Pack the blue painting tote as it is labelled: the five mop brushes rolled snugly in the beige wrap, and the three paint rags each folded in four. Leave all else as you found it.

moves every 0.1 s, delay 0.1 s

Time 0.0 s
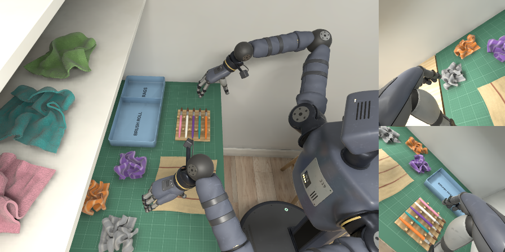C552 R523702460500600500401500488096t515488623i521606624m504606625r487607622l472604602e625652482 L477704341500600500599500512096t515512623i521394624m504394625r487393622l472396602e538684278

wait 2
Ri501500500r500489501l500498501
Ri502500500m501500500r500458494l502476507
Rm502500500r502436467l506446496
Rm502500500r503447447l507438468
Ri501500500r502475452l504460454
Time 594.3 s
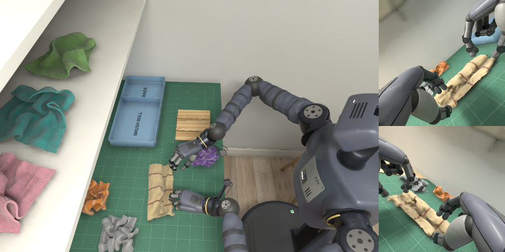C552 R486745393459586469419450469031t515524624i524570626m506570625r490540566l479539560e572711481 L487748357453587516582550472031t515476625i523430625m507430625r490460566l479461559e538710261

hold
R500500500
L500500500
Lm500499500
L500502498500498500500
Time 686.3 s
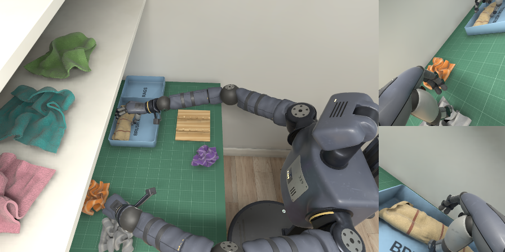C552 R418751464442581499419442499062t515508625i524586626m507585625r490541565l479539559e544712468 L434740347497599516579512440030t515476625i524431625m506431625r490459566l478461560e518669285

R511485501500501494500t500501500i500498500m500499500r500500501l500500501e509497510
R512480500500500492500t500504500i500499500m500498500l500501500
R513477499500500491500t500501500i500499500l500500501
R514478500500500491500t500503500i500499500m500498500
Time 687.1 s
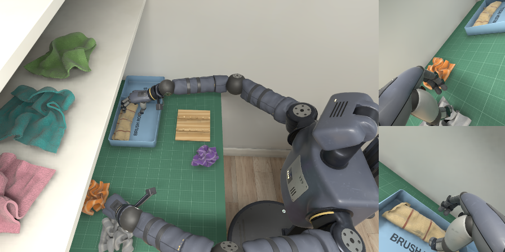C552 R429736465462592500408462500055t515512625i524582626m506581625r490541566l478539560e549703476 L434740347497599516579512440030t515476625i524431625m506431625r490459566l478461560e518669285

Rt500499500m500501500
hold
R500500500
hold
R500498500 L500498500
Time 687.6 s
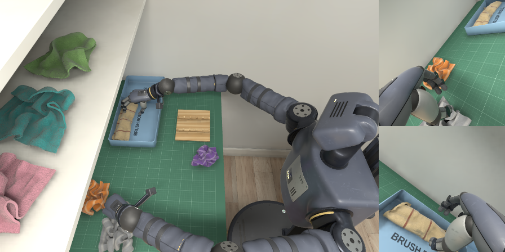C552 R430735465463593500407463500056t515512625i524582626m506582625r490541566l478539560e549703476 L434740347497599516579512440030t515476625i524431625m506431625r490459566l478461560e518669285

R500493500e500492500 L500493500e500493500
R500485500e500484500 L500485500e500485500
R501477500e500478500 L501478500e500479500
R501473500e500476501 L501474499e501476500
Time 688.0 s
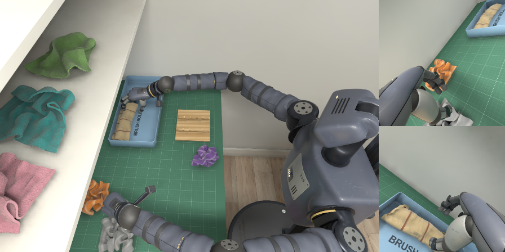C552 R430731465463593500407463500056t515512625i524582626m506582625r490541566l478539560e549699476 L434736347497599516579512440030t515476625i524431625m506431625r490459566l478461560e518666285

R500474500e500478500 L500474499e501477500
R500479500e500480500 L500479500e500480500
R500482500e500481500 L500481500e500481500
R500482500e500482500 L500481500e500482500
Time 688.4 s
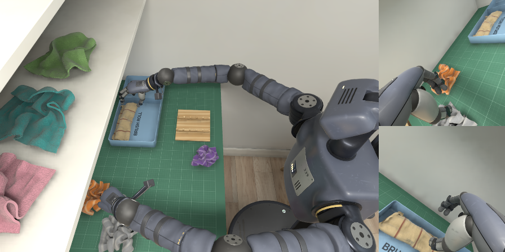C552 R430720465463593500407463500056t515512625i524582626m506582625r490541566l478539560e549689476 L434725347497599516579512440030t515476625i524431625m506431625r490459566l478461560e519656285

R500482500e500482500 L500481500e500482500
R500481499e500481500 L500482500e500482500
R500481499e500482500 L500482500e500482500
R500483500e500483500 L500483500e500482500
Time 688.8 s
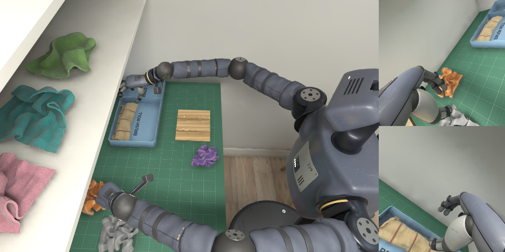C552 R430712465462593500407462500056t515512625i524582626m506582625r490541566l478539560e549681476 L434717347497599516579512440030t515476625i524431625m506431625r490459566l478461560e519648285

R501487500e501483500 L500486500e499484500
Re501489500 Le499491500
R500499500
hold
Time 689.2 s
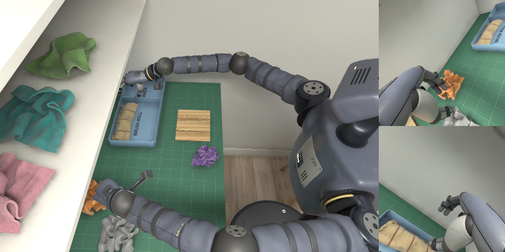C552 R430708465463593500407463500056t515512625i524582626m506582625r490541566l478539560e550675476 L434713347497599516579512440030t515476625i524431625m506431625r490459566l478461560e518642285

hold
hold
R518502494500498498500
R534506489500497495500
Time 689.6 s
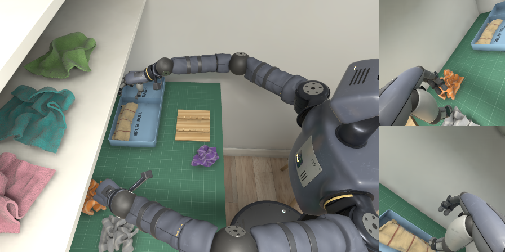C552 R430708464463593500407463500056t515512625i524582626m506582625r490541566l478539560e549675476 L434713347497599516579512440030t515476625i524431625m506431625r490459566l478461560e518642285

R541508488501497494500
R541508487501496494500
R541509487500496494500
R540509487500497494500
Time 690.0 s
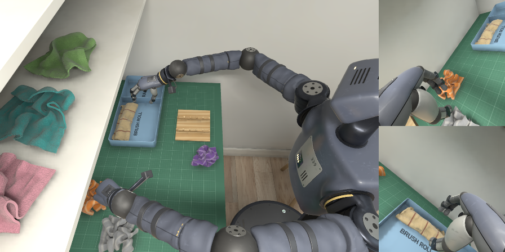C552 R448712459470596499405470494056t515511625i524582626m506582625r490541566l478539560e560675484 L434713347497599516579512440030t515476625i524431625m506431625r490459566l478461560e518642285

R541509487500497494500
R541508487500496494500
R541509487500496494500
R540509487500496494500e523493509
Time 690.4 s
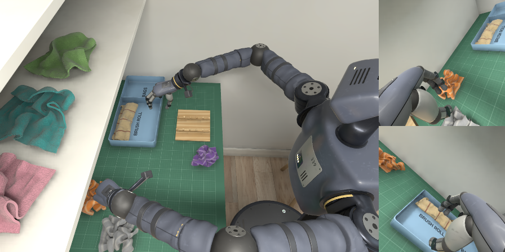C552 R465716453478598498403478489056t515511625i524582626m506582625r490541566l478539560e572674489 L434713347497599516579512440030t515476625i524431625m506431625r490459566l478461560e518642285

R538509488500496494500e522492508
R537510488501495495500e521492507
R537511489501494496500e522495506
R536510489501494496500
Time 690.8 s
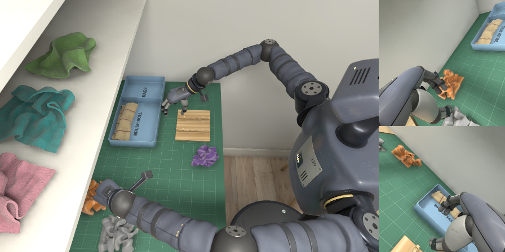C552 R482720448485599498403485483056t515511625i524582626m506582625r490541566l478539560e581671493 L434713347497599516579512440030t515476625i524431625m506431625r490459566l478461560e518642285

R536510489501494496500
R536510489501494496500
R536510488501494495500
R536511488500494495500
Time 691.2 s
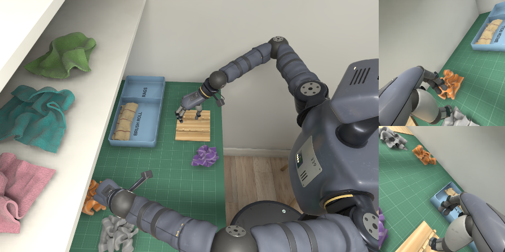C552 R498725443491600499404491474056t515511625i524582626m506582625r490541566l478539560e591669495 L434713347497599516579512440030t515476625i524431625m506431625r490459566l478461560e518642285

R536511489500494496500
R537510489501494496500
R536510489501494496500
R533510489501495496500
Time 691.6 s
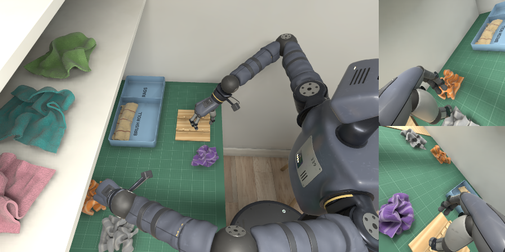C552 R514729438497600499406497465056t515511625i524582626m506582625r490541566l478539560e599666496 L434713347497599516579512440030t515476625i524431625m506431625r490459566l478461560e518642285

R521506493
R508502498500499499500
R500500500
R499500500
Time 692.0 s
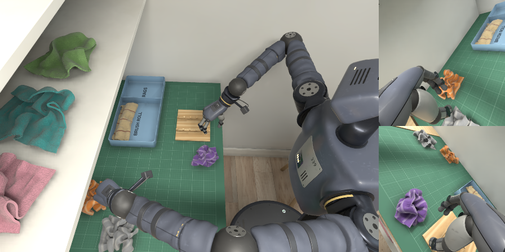C552 R522731436500600500408500462056t515511625i524582626m506582625r490541566l478539560e604664496 L434713347497599516579512440030t515476625i524431625m506431625r490459566l478461560e518642285

R500500499500501500500
R501502498500507499500t500505500i500498500m500498500r500500499l500500499
R501504496500513499500t500503500i500497500m500497500r500500501l501500500
R501504495500516499500t500504500i500498500r499500500
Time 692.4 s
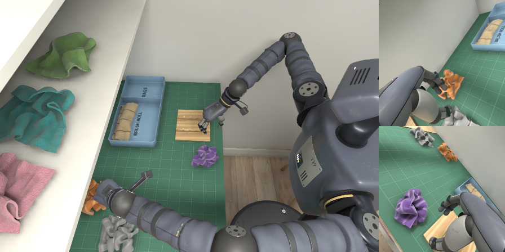C552 R522732435501600500405501468053t515513625i524581626m506581625r490540565l478539559e603664496 L434713347497599516579512440030t515476625i524431625m506431625r490459566l478461560e518642285

R501505495500517499500t500501500i500497500m500498500r500500501
R501505495500517499500t500504500m500498500r500500499
R502504495500517499500t500501500i500497500m500498500r500499500
R502504495500517499500t500504499m500497499r500500499l500500499
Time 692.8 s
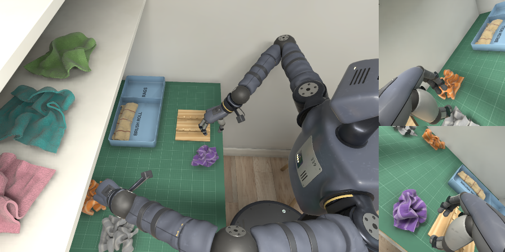C552 R523734433502600499400502493047t515516625i524578626m506579625r490540566l479539560e598667495 L434713347497599516579512440030t515476625i524431625m506431625r490459566l478461560e518642285

R501504495499516499500t500501500i500498500m500498500r500500501l499500500
R501505495500516499500t500504500i500498500m500498500r500500499l500500499
R501505495500517499500t500499500m500501500r500500501l500500501
R502505495500517499500t500504499i500497499m500498499r500500499l501500500e477508495
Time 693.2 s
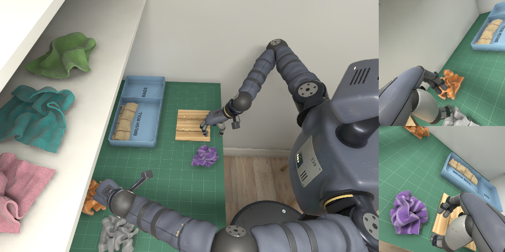C552 R523736431503600498402503518042t516519625i524576626m506576625r490540566l478539559e591672495 L434713347497599516579512440030t515476625i524431625m506431625r490459566l478461560e518642285

R502504495500516499500t499500500i500499500m501500500r500500501e478510494
R501504495500516499500t500505500i500497500m500498500r500500499e478512493
R502506495500517498500t500500501m500498500r500500501
R501505496500517499500t500503500m499499500r500500499
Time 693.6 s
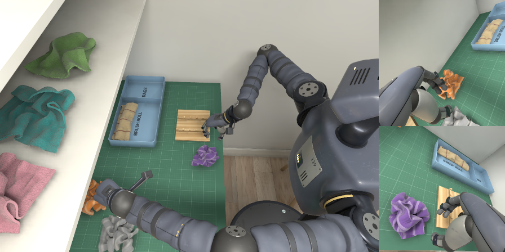C552 R524738429504600497409505542038t515522624i524574626m507575625r490540566l479539559e582676492 L434713347497599516579512440030t515476625i524431625m506431625r490459566l478461560e518642285

R502505495500516499500t500504499i500497499m500497500r500501498l500501498
R502504495500516499500t500501500i500499500m500500501r499500500l500500501
R501504495500516499500t500504499i500497500m500498500r500500499l500500499
R501505495500517498500t500499500i500499500m500497500r500500502l500500501
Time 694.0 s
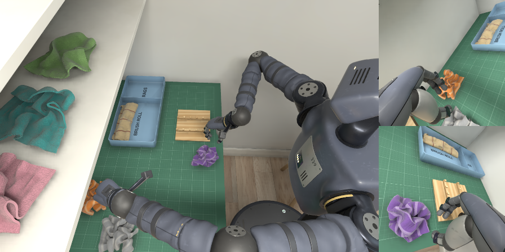C552 R525740427504600495423506563033t515524624i523571625m506573625r490540565l479539559e573682488 L434713347497599516579512440030t515476625i524431625m506431625r490459566l478461560e518642285

R502506496500516498500t500503500m500498500r500500501
R501508497500509499500t500498500m500498500l500500501
R501511498500503500500
R502512499
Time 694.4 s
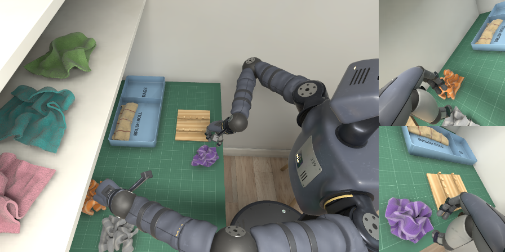C552 R525743425505600494435508576030t515525624i523570625m506571625r490540566l479539559e567687484 L434713347497599516579512440030t515476625i524431625m506431625r490459566l478461560e518642285

R501513500
R501513499
R501512499
R500512499e499502499
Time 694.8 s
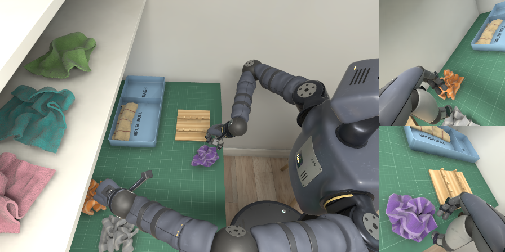C552 R525749425505600494436508576032t515523624i523570625m506570625r490540566l478539560e567690483 L434713347497599516579512440030t515476625i524431625m506431625r490459566l478461560e518642285

R500513499
R501512498
R502512498
hold
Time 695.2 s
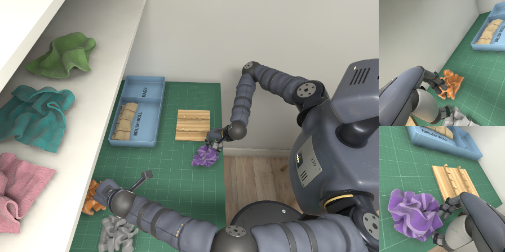C552 R526754424505600494435508576032t515523624i523570625m506570625r490540566l478539560e567692483 L434713347497599516579512440030t515476625i524431625m506431625r490459566l478461560e518642285

R500502500
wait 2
R500501500
R500503501
R500503501
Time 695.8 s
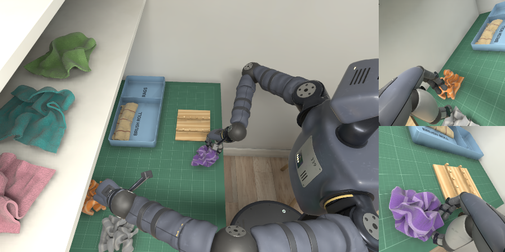C552 R526756424505600494435507576032t515523624i523570625m506570625r490540566l478539560e567693482 L434713347497599516579512440030t515476625i524431625m506431625r490459566l478461560e518642285

R500503501
hold
hold
Rt500502500i500498500m500498500
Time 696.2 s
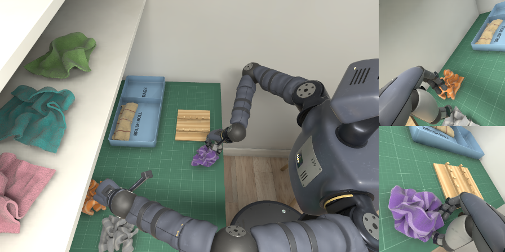C552 R526757424505600494435508576032t515523624i523570625m506570625r490540566l478539560e567693482 L434713347497599516579512440030t515476625i524431625m506431625r490459566l478461560e518642285

Ri500499500
Ri500498500m500498500
Rt500502500i500499500
Rt500506499i500497500m500497499r500500498l501500498
Rt499500500i500501500m500499500r501500500l501500500
Rt500504500i500498500m500497500r500500499l500500499
Rt500498501i500501501m500501501r500500501l500500501
